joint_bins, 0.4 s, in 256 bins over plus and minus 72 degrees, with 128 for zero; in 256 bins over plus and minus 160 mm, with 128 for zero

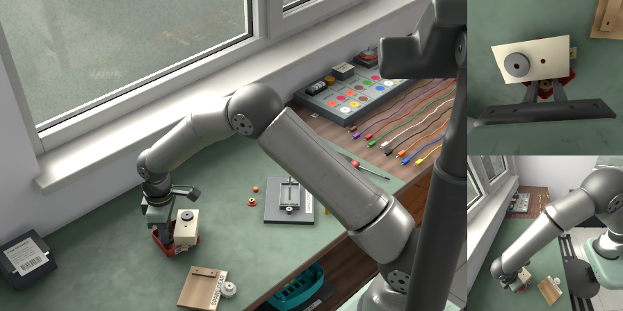R joints -17 48 -1 87 1 44 152, 603 167 25, 0 0 -100, -68 73 0, 28. Torso joints 403. Base. Camera -283 645 1026, 62 -49 -61, -66 -75 -6

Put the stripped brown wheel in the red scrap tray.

128 122 128 129 128 133 126 64 128 128 128 128
